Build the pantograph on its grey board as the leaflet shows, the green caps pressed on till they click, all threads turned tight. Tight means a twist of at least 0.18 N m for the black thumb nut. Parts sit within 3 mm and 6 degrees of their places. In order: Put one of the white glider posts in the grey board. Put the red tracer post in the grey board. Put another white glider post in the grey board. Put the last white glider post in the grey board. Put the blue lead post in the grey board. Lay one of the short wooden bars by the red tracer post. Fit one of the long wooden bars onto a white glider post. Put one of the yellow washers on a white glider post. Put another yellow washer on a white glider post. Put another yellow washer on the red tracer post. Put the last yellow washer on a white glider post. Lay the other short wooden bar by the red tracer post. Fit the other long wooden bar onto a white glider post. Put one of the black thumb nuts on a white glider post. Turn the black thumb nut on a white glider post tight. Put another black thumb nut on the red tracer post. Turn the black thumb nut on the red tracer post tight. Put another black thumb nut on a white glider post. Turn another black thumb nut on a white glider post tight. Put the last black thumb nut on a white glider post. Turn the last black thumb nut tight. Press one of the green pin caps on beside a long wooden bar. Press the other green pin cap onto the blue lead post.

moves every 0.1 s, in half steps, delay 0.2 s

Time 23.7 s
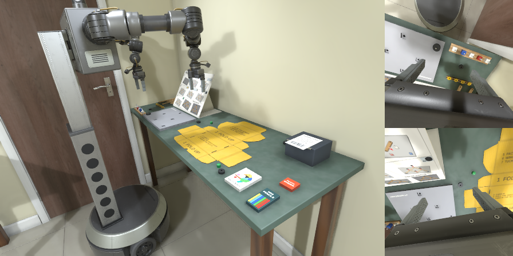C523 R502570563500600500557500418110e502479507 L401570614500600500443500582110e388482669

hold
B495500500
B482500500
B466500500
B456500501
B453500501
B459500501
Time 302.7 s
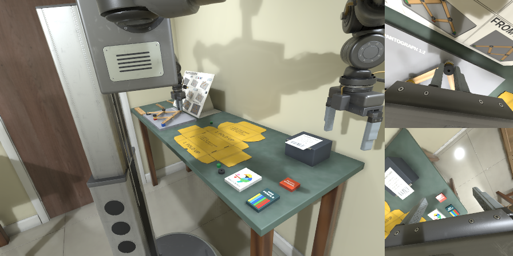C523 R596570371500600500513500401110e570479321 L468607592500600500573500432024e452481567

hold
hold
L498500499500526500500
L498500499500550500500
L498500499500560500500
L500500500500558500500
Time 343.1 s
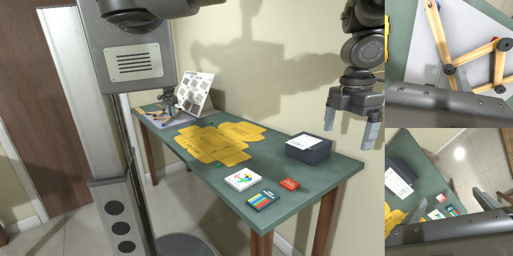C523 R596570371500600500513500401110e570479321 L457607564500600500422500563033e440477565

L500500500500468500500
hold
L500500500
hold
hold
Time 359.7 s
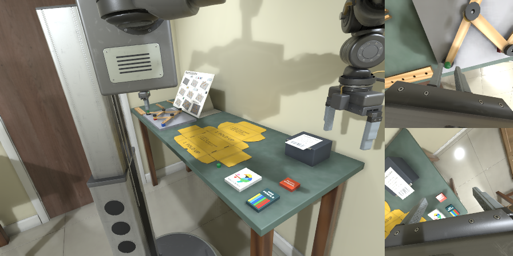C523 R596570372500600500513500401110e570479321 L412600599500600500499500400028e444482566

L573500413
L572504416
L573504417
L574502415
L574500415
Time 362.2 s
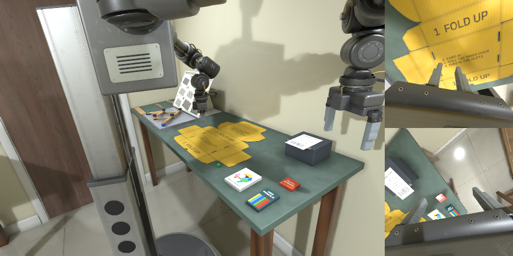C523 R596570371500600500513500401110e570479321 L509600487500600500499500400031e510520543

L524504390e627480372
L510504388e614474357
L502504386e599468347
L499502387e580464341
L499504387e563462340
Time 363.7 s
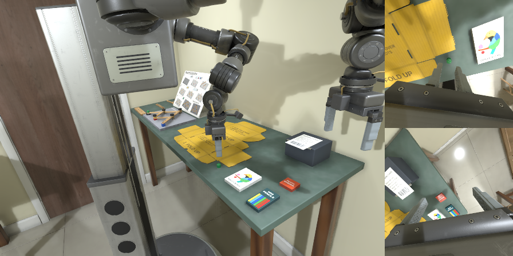C523 R596570371500600500513500401110e570479321 L516602421500600500499500400031e550511466

L500504500
L497522501
L497540501
L497550501
L497550501
L497544501
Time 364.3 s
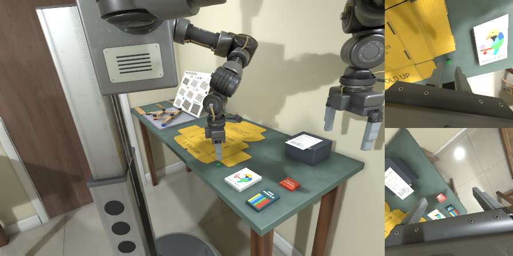C523 R596570371500600500513500401110e570479321 L516608421500600500499500400031e548516467

L500532500
L500518500
hold
hold
L500498500500500500469
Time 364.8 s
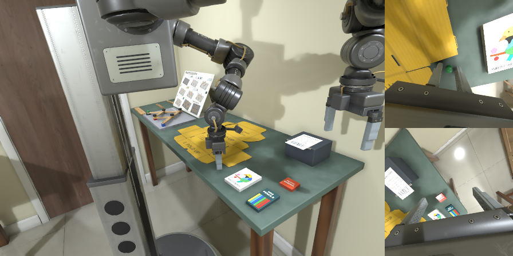C523 R596570371500600500513500401110e570479321 L516617421500600500499500400031e545522468

hold
hold
L498500499
hold
hold
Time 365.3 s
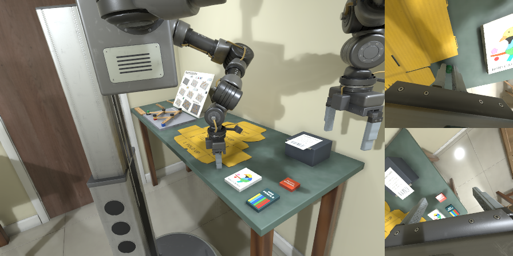C523 R596570371500600500513500401110e570479321 L516617421500600500499500400015e545521468

L500500500
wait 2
L500476500
L499448502
L498422514e526440497
L493412530e533416500
L486434564e529422524
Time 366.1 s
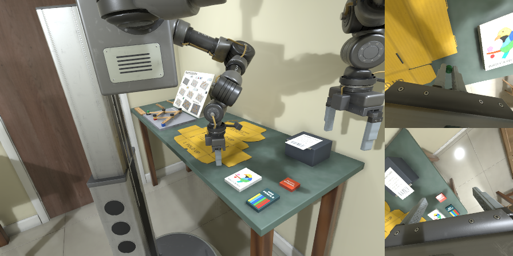C523 R596570371500600500513500401110e570479321 L516609421500600500499500400015e549515467

L480470596
L475494612
L475502616
L475506616e474518627
L475508612e461520638
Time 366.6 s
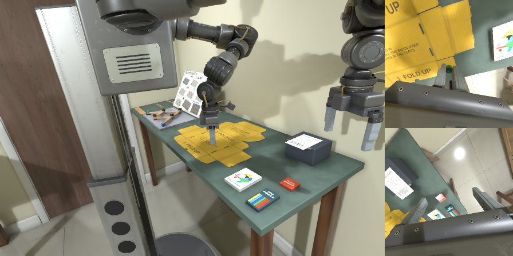C523 R596570371500600500513500401110e570479321 L511598442500600500499500400015e551506485

L474508609e447512643
L475506612e428504656
L474506614e397506671
L474506614e359508677
L472506613
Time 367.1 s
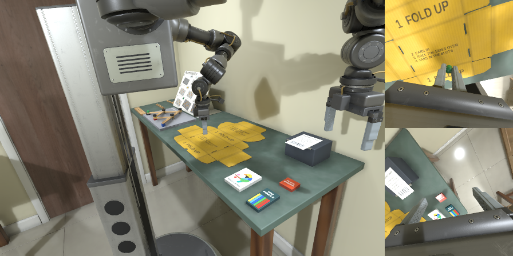C523 R596570371500600500513500401110e570479321 L505600472500600500499500400015e534509526

L468506613
L458504606
L444502598
L428502585
L416500573
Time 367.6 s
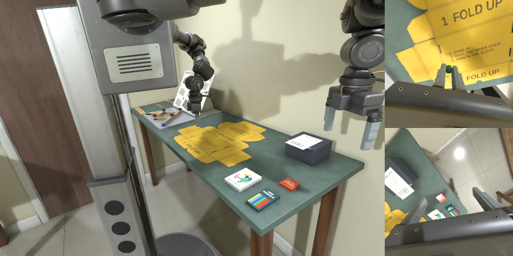C523 R596570372500600500513500401110e570479321 L495601501500600500499500400015e490502560

L405500567
L402500560
L401498558
L401498558
L405500558
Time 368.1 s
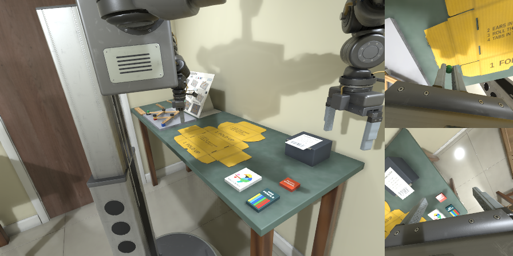C523 R596570372500600500513500401110e570479321 L472602519500600500499500400015e453488567

L408500557
Re501500498 L421498547e472458494
L439498536e493474497
L460500524
L480500515
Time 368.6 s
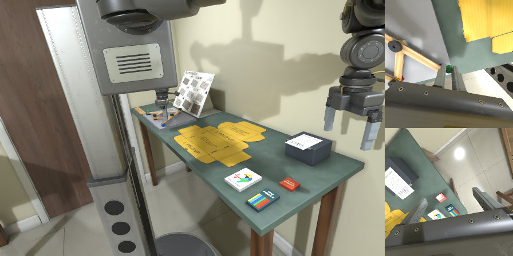C523 R596570371500600500513500401110e570479321 L448601533500600500499500400015e441475565

L490500507
hold
hold
hold
hold
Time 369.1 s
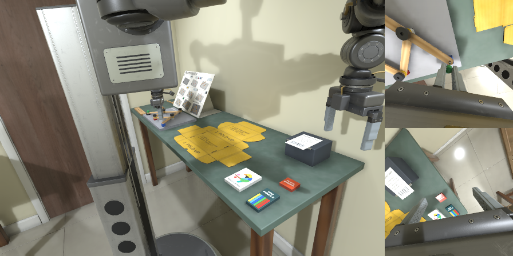C523 R596570371500600500513500401110e570479321 L444602536500600500499500400015e440474565

hold
L503502499
L505506498
L505508498
L504506500
L504506500
L505506498
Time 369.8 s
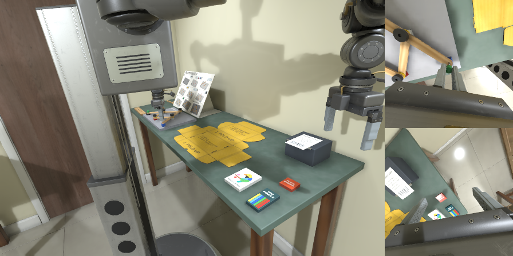C523 R596570372500600500513500401110e570479321 L445603536500600500499500400015e441476565

L504506500
L502508501
L500508500
L498508499
L500500500
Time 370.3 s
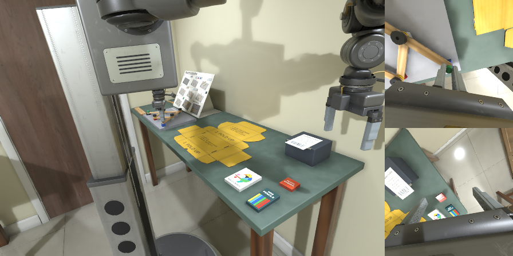C523 R596570371500600500513500401110e570479321 L446605536500600500499500400015e442478566

hold
hold
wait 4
L498502499
L498504499
L500506500
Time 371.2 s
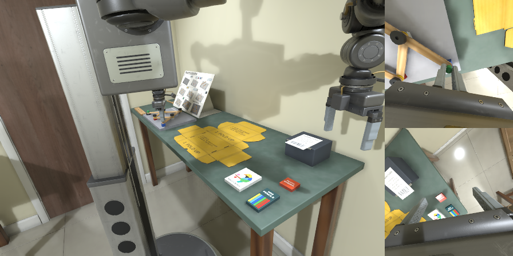C523 R596570371500600500513500401110e570479321 L446605536500600500499500400015e443478566

hold
L500504500
L500504500
L501504498
L501504498
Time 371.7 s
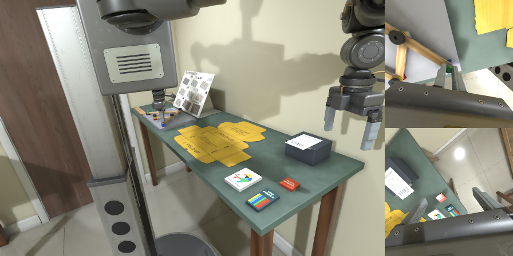C523 R596570371500600500513500401110e570479321 L446606536500600500499500400015e443479566

L500504500
L500506500
hold
L500504500
hold
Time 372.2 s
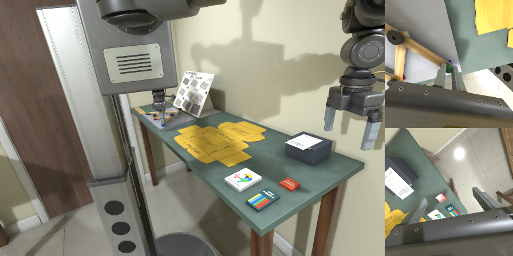C523 R596570371500600500513500401110e570479321 L446606536500600500499500400015e444480566

hold
L502506501
L501504498
hold
L498506499
hold
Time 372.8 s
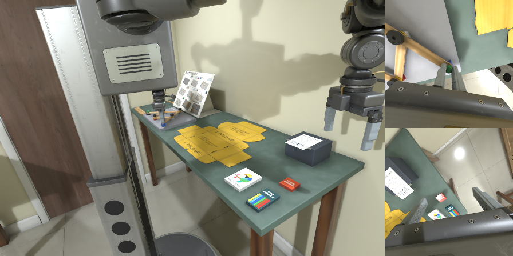C523 R596570371500600500513500401110e570479321 L446606536500600500499500400015e444480566

L497504501
L499504502
hold
L501506503
hold
L503504503
L504504502
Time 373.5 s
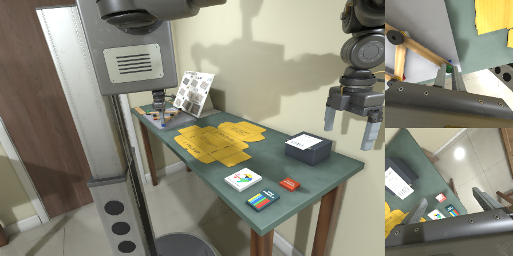C523 R596570371500600500513500401110e570479321 L446606536500600500499500400015e444480566

L504506500
hold
L505504498
L503504497
L503506495
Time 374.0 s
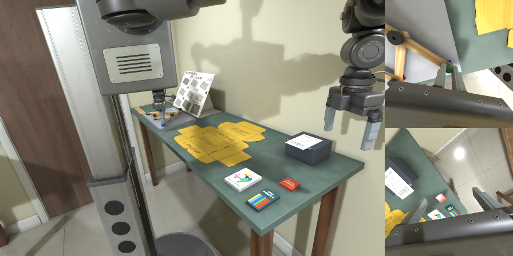C523 R596570371500600500513500401110e570479321 L446606536500600500499500400015e444480566

hold
L502504496
L498504495
hold
L497506497
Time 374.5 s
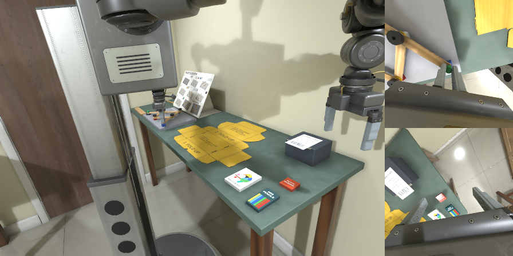C523 R596570371500600500513500401110e570479321 L446606536500600501499501400015e444480566

L495504497
L495504497
L496504500
L497504503
hold
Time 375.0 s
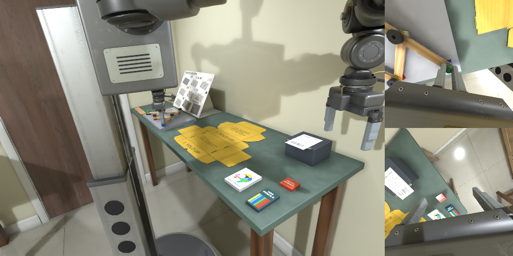C523 R596570371500600500513500401110e570479321 L446606536500600500499500400015e444480566

L498506504
L499506506
L499504506
L501504507
L504506506
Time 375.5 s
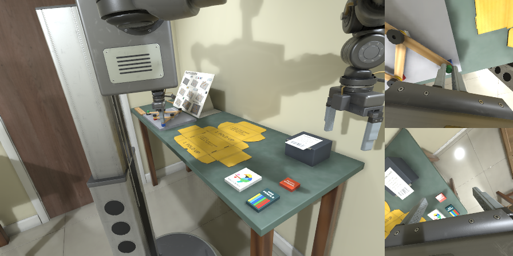C523 R596570371500600500513500401110e570479321 L445606536500600500499500400015e444480566

L506506505
hold
L506506501
L508506502
L509506500
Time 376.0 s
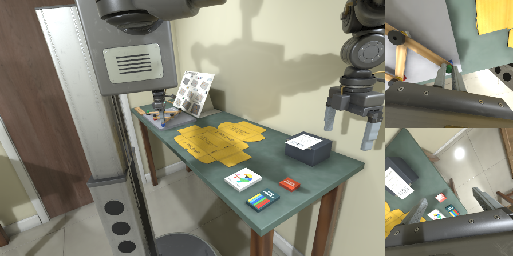C523 R596570371500600500513500401110e570479321 L446606536500600500499500400015e444480566

L510506498
hold
L511504496
L510506493
hold
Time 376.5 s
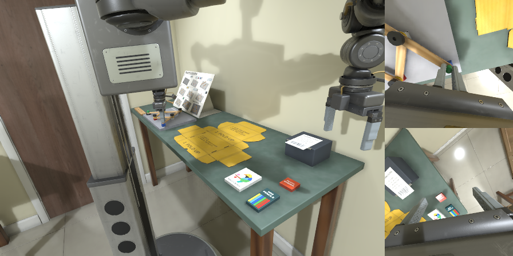C523 R596570371500600500513500401110e570479321 L446606536499600500499500400015e444480566

L507504494
L505504494
L502506492
L499504493
L498504495
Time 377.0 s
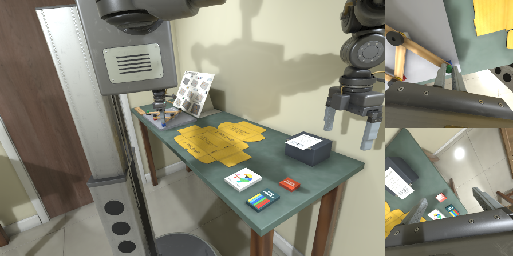C523 R596570371500600500513500401110e570479321 L447606535500600501499501400015e444480566

L496504494
L493504492
L490504493
L491504496
L490504498
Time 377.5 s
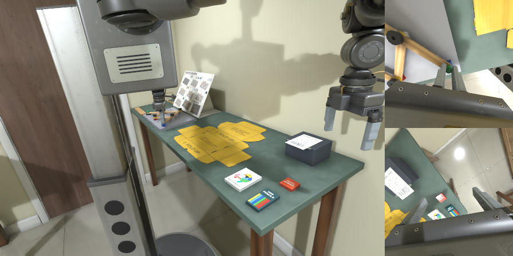C523 R596570371500600500513500401110e570479321 L446606535501600501499501400015e444480566

L488504497
L490504498
L491504500
L492506503
L491504505
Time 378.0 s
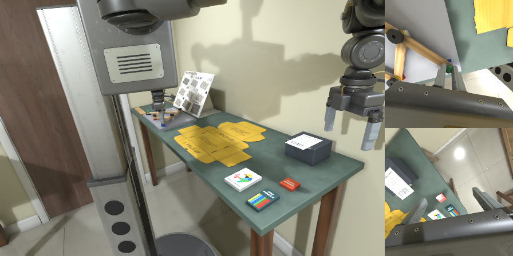C523 R596570371500600500513500401110e570479321 L445606535501600500499500400015e444480566

L490504507
L494506508
L495506511
L495504511
L498504510
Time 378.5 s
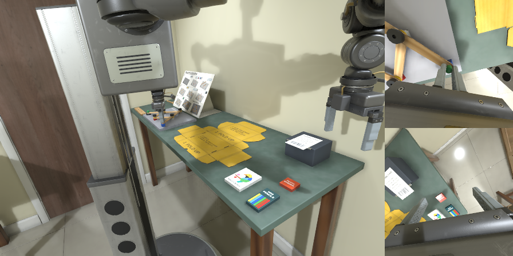C523 R596570371500600500513500401110e570479321 L445606536501600499499499400015e444480566

L501506512
L502506510
L505506509
L507506510
L508506510
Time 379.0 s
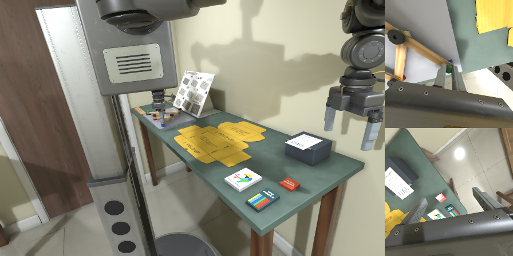C523 R596570371500600500513500401110e570479321 L445606536500600499499499400015e443479566

L511506510
L510506507
L509506504
L510506502
L511506501
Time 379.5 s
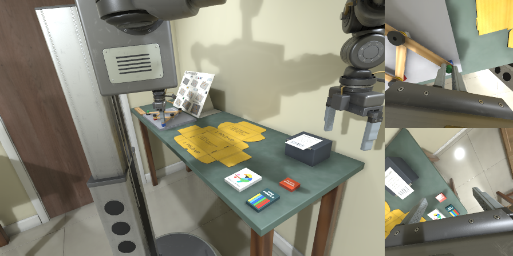C523 R596570371500600500513500401110e570479321 L446606537499600499499499400015e444479566

L510506498
L511506496
L509506495
L508506493
L506506492
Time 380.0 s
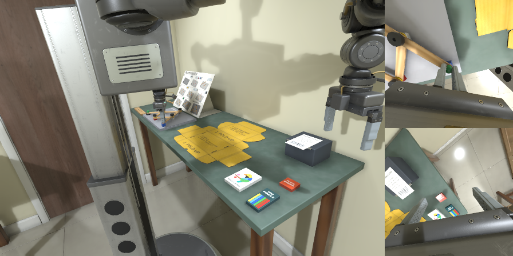C523 R596570371500600500513500401110e570479321 L447606536499600501499501400015e444480566

L506506492
L504504491
hold
L499506493
L496504494
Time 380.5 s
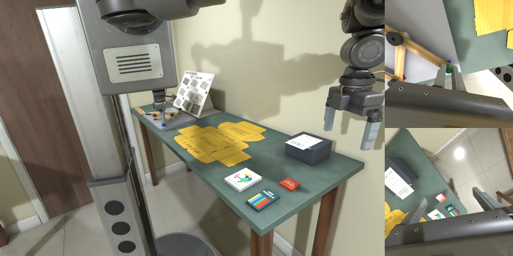C523 R596570371500600500513500401110e570479321 L447606535500600501499501400015e444480566

L496504494
L494504495
L491504496
L490504498
L495504497
